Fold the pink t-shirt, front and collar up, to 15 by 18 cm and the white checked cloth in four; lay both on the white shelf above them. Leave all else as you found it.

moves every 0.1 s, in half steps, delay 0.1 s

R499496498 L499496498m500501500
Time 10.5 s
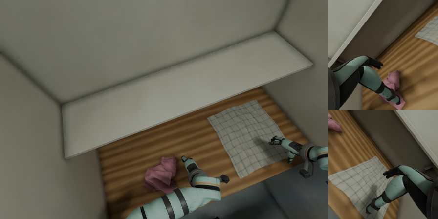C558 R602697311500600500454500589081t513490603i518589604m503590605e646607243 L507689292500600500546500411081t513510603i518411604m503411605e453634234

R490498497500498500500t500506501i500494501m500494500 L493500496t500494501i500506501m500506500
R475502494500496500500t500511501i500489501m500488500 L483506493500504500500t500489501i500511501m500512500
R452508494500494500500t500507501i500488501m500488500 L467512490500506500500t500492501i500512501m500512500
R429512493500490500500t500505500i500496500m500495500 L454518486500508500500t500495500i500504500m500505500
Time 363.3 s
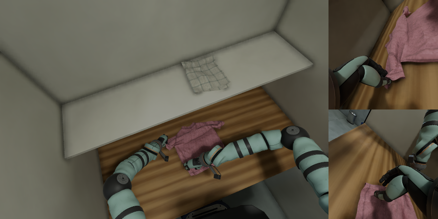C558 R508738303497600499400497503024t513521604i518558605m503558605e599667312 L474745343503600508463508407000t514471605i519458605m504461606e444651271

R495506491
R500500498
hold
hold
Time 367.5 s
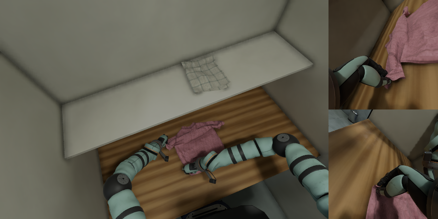C558 R506747302497600500400497502001t512532605i518545606m503546605e596673309 L474745343503600508463509407000t514471605i519458605m504461606e444651271

R500504498i500494498m500495500
Rt501502499m500495500
R502504498t501508498m500499499
Rt502516494i498490496m500497497
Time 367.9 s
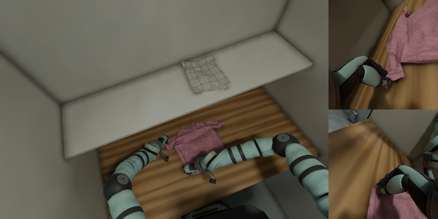C558 R506747302497600500400497502000t512532605i518542606m503542606e596673309 L474745343503600508463509407000t514471605i519458605m504461606e445651271

R502502498t503524490i498486493m501494496
Rt503526488i498483492m501493496
hold
R500502500t504525489
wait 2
R499498494500500502500 L498494496500498500500
R495494489500500504500 L494492495500496500500
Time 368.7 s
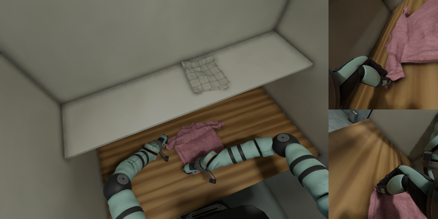C558 R506747302497600500400497502000t512534605i517542605m504542605e596673309 L474745343503600508463508407000t514471605i519458605m504461606e444651271

R488490485500500504500 L489490491500496500500
R484486480501500506500 L483488486500494500500
R482488476 L481490486
R480494476 L479494486
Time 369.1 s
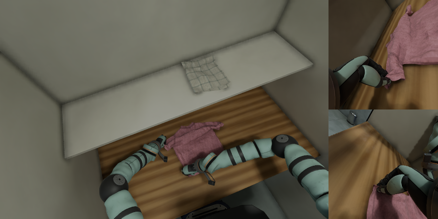C558 R502745299493600500400493502000t511535605i517542605m504542605e596676308 L470744341503600508467508406000t514471605i519458605m504461606e441649269

R478498476500500502500 L480498484
R478498476 L480498484
R480498476500500502500 L480498484
R482496478 L480498484
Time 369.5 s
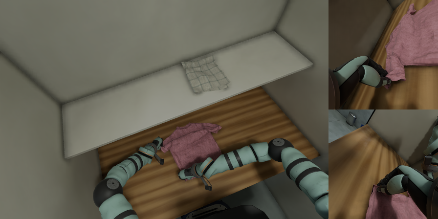C558 R497745294492600500400492502000t511535605i517542605m504542605e592679305 L466744338503600508467509406000t514471605i519458605m504461606e437649266

R486496482500500502500 L485496488
R491498489 L491496493
hold
L502496498
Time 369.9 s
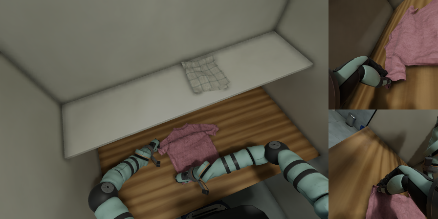C558 R494745291491600500400491502000t511535605i517542605m504542605e590680304 L462744336503600508467508406000t514471605i519458605m504461606e435649264

hold
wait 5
R502496498 L504496498
hold
hold
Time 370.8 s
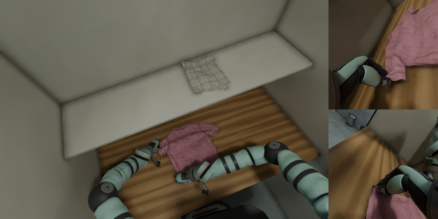C558 R494745291491600500400491502000t511535605i517542605m504542605e590680304 L463744336503600508467508406000t514471605i519458605m504461606e435649264

hold
R504494498500500502500 L504490500
R506490499 L506482501
R508486499502500504500 L512474501
R510482501501500506500 L518468504
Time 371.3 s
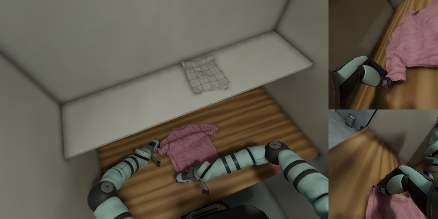C558 R495744291490600500401490502000t511535605i517542605m504542605e592680304 L463741337503600508467509406000t514471605i519458605m504461606e435646265

R514482501499500508500 L520466504
R514484501499500508500 L521468506502500500500
R514488503501500506500 L523476506
R514490503501500506500 L523480506
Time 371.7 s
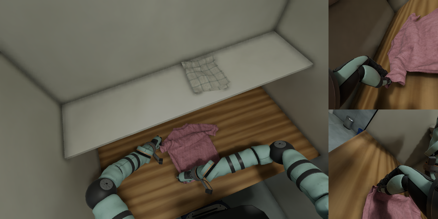C558 R497741292485599500401485502000t511535605i517542605m504542605e597680305 L468735338503600509467509406000t514471605i519458605m504461606e437641267

R514490503501500508500 L527482507498502500500
R516490502499500508500 L529482509
R518492504499500508500 L531484511500502502500
R518492504501500508500 L535486510
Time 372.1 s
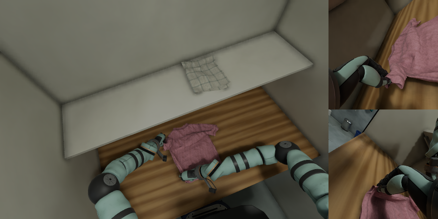C558 R500739293479598501402479502000t511535605i517541605m504542605e602681304 L473732340503600508466508406000t514471605i519458605m504461606e441637270

R518492504501500506500 L535486510500502500500
R516494502499500506500 L535488510498502500500
R516496504499500508500 L535490512e538488524
R516496504501500508500 L533494511500502500500e536494522
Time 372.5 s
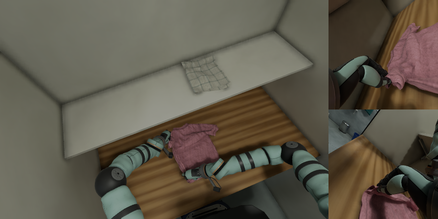C558 R503738294474597501403474502000t511535605i517541605m504542605e608682303 L481730343503600507465508407000t514471605i519458605m504461606e448634275

R516496504501500508500 L533494511500502500500e532496517
R516498504499500508500 L531498509500502500500
R516500504499500508500 L531502509500502500500
R516502504501500508500 L531506509500502502500
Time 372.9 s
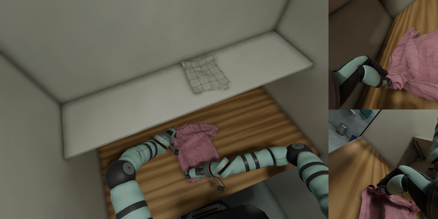C558 R507738295468595501405468502000t511535605i517541605m504542605e613683302 L488730346503600507463507407000t514471605i519458605m504461606e454634278

R514502501501500508500 L531508509500502502500
R514504501501500508500 L531510509500502500500
R514504503499500508500 L531512509500502500500
R512504503499500508500 L529514507498502500500
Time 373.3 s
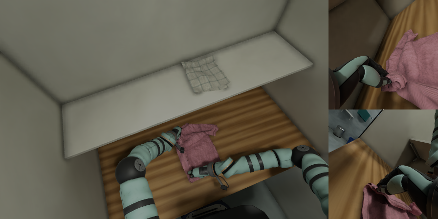C558 R510739296462593501407462502000t511535605i517541605m504542605e617684300 L495732349502600506462506408000t514471605i519458605m504461606e461637281

R512506501501500508500 L527516507
R512506501501500508500 L527516509500502500500
R512506501499500506500 L525516507
R510508503499500506500 L523518506
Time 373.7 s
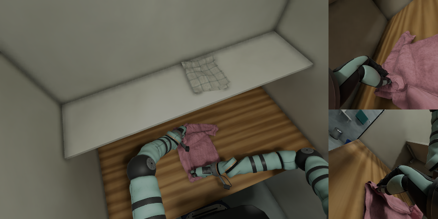C558 R512741297457590501410457502000t511535605i517541605m504542605e621686297 L501737351502600505461505408000t514471605i519458605m504461606e468641283

R508510501501500506500 L521520506
R508508501 L518520504
R506506501500500502500 L512514501
R502504500500500502500 L508508501
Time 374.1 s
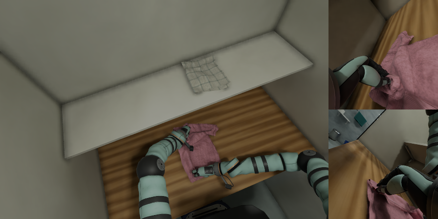C558 R514743298454589501411454502000t511535605i517541605m504542605e622687296 L506742353502600505460505408000t514471605i519458605m504461606e474646284

R500500498
hold
L500498496
hold
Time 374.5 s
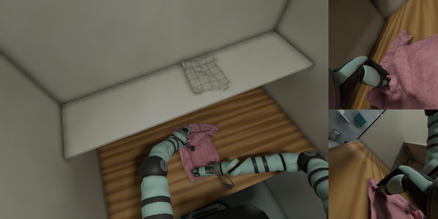C558 R514744298453588501412453502000t511535605i517541605m504542605e622687296 L507743353502600505461506408000t514471605i519458605m504461606e474647284

hold
hold
L496496498
R498496498
hold
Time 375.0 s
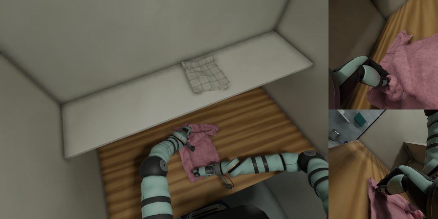C558 R514744298453588501412453502000t511535605i517541605m504542605e622687296 L506743353502600505461506408000t514471605i519458605m504461606e474647284

L498498496
hold
hold
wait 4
R500500498 L498498498
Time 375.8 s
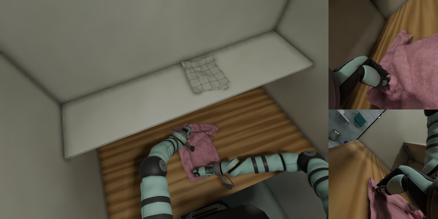C558 R514744298453588501412453502000t511535605i517541605m504542605e622687296 L506743353502600505461506408000t514471605i519458605m504461606e474647284

L494500497
R500500498 L490502495
R500502498500502500500 L488502495
L490502495
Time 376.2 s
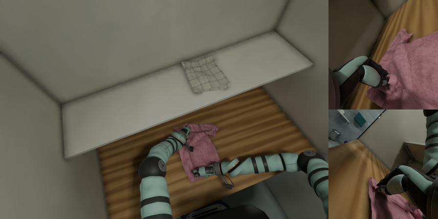C558 R514745298453588501412453503000t511535605i517541605m504542605e622688295 L504744353502600505461506408000t514471605i519458605m504461606e473648283

R500500498 L494500495500500502500
hold
L498498498
hold
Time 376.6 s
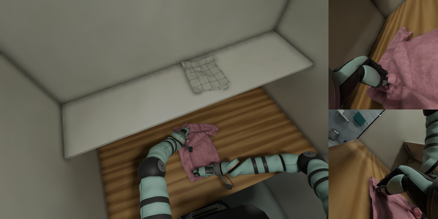C558 R514745298453588501412453503000t511535605i517541605m504542605e622688295 L504744352501600505460505408000t514471605i519458605m504461606e473648283

hold
R500498498i498485493 L500498498
R504498498t503515493i499492496m500499498 L502496500500502498500t501482493i498509496m499503497
R506498499t502500498i500505500m500508500 L504496504t500496497i499494500m499491499
R508498499500498500500t501488500i500514501m500513501 L505496507t499506499i500487500m499486500
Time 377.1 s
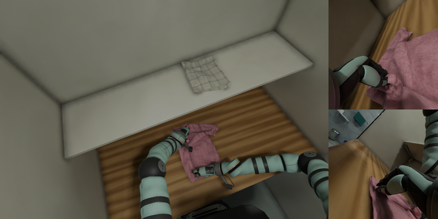C558 R515745298453588501412453503000t511535604i517542605m504544604e623688295 L504744353502600505460505409000t514470605i519457606m503458605e473649283

R510496499t502486500i500517501m500514501 L506496505t499509500i499484501m500487500
R508496499t502487501i500512500 L506494505t499510500i499488499m500489500
R506496499t501495500i500504499m500503500 L504494502t500505500i499496499m500494500
R504496498t500499500 L502494500t500501500
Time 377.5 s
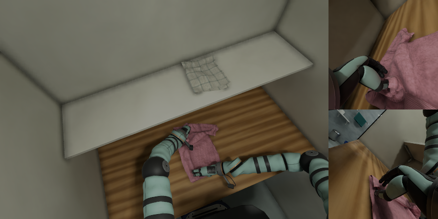C558 R517745298453588501412453502023t513522604i518557605m504557605e624687295 L506744355502600505460505409023t513478604i518442605m503444605e476649284

hold
hold
L498498498
Lm500501500
hold
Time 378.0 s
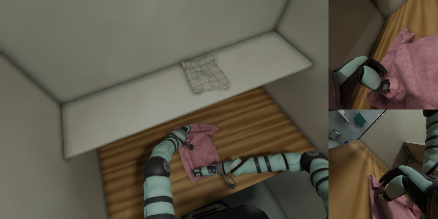C558 R517745298453588501412453502022t513522604i518557605m504557605e624686295 L506744355502600505460505409022t513478604i517443605m503443605e476649284

hold
R502492496500500498500 L500490498
R504484496500500496500 L500482498
R508476499501500492500 L502472500500498500500
R512470501501500490500 L502466500
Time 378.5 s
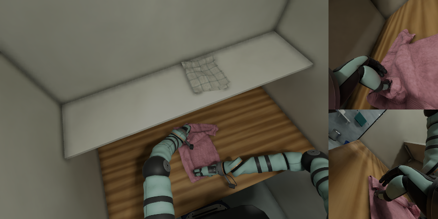C558 R519742298456590501410456502022t513522604i518557605m504557605e625684297 L506740356502600505460505408022t513478604i517443605m503444605e476646284

R514468503499502490500 L500468498
R512470505499504490500 L500472496500502500500
R514472505499504488500 L501472494
R515472508499504488500 L501474492500502500500
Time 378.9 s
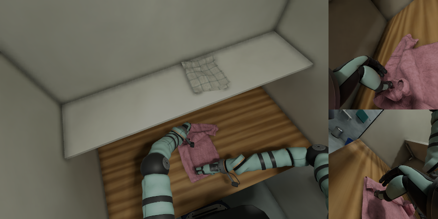C558 R522737300463593502407463504022t513522604i518557605m504557605e628678300 L506735355502600505460505409022t513478604i517443605m503444605e476640285

R517472510499504490500 L501474490
R517474512499504490500 L499476488500502500500
R517476512499504490500 L499480486
R517478512499504490500 L502484484500502500500
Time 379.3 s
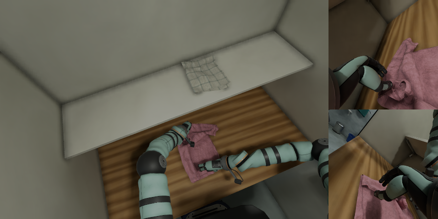C558 R526731303471596502405471507022t513522604i518557605m504557605e630671304 L507730354502600505459505409022t513478604i517443605m503444605e473635284

R513482511501502492500 L501486488
R507488507500502496500 L499490492500502500500
L499494494
R500496498500500498500
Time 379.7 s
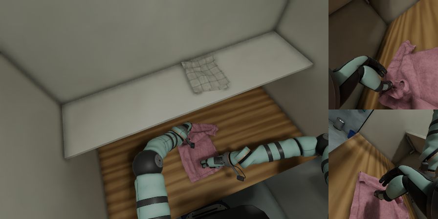C558 R529729305475597503404475509022t513522604i518557605m504557605e631667305 L507728352502600505457505410022t513478604i517443605m503444605e472633284

hold
hold
R506496505t500499500i500501500m500501500 L494498495t500498500i500501500m500503500
R515494514500502498500 L488500495i500500501m500501500
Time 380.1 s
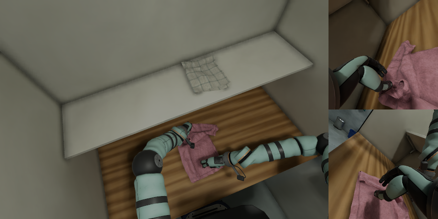C558 R529728305476597502403476509022t513522604i518557605m504557605e631666305 L507728352502600505457505410022t513478604i517443605m503444605e471633284

R524492523498504496500 L482502496t501491498i500504499m500503499
R533492532498504496500 L478504496t500498500i500503500m500501500
R534492538501502494500 L477506494t500495499i500504499m500502500
R530492539501502494500 L477506494t499503501i500500501m500500501
